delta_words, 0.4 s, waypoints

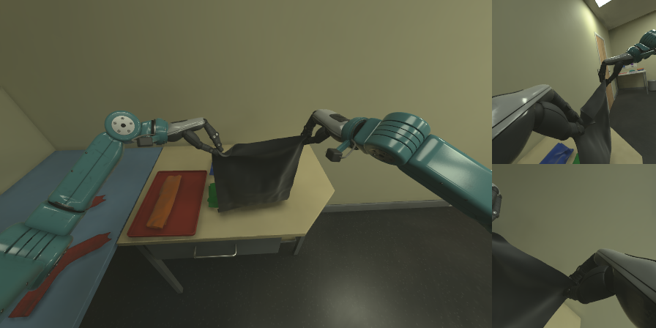R 169 281 428, -24 86 46, -18 -50 85, 0, tips 16 41 125, 23 51 126, 4 48 126. L -80 302 407, 66 74 -9, -57 42 -71, 0, tips 14 -39 125, 19 -51 126, 4 -49 126. Base. Head 0 41. Camera 1447, 0 66 75, 100 0 0

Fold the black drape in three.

R right 2 down 14 near 22 tipaway 0 open 1t502522491i497486494m501492496 L right 2 down 14 near 21 tipaway 0t503476490i500514494m501508496 B500500500
